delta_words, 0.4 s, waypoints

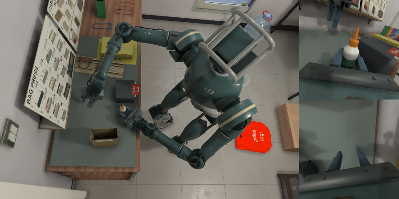R -197 1153 479, -31 95 -3, -95 -31 -9, 44. L -23 1208 462, -78 13 62, 62 1 78, 34. Base. Camera 1259, 11 91 40, 99 -12 0

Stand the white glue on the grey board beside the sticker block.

R right 0 L tipaway 0 open 12 B500499500
